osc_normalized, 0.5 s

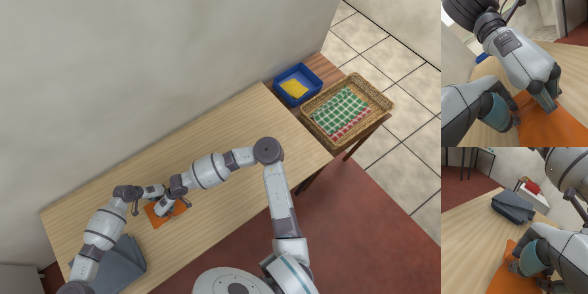R 649 69 62, 0 0 -100, 8 100 0, 0, tips 21 47 154, 28 67 155, 9 66 156. L 742 63 59, 1 0 -100, 8 100 0, 0, tips 22 -46 154, 28 -66 155, 3 -61 154. Base. Camera 203 -25 1500, 38 -22 -90, -57 -82 -4

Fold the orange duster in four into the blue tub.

[0.010, -0.003, 0.294, 0.007, 0.006, 0.052, 1.00, 0.000, 0.000, 0.000, 0.000, 0.000, 0.000, 0.000, 0.000, 0.000, 0.008, 0.007, 0.302, -0.004, 0.003, 0.035, 1.00, 0.000, 0.000, 0.000, 0.000, 0.000, 0.000, 0.000, 0.000, 0.000, 0.000, 0.000, 0.000]
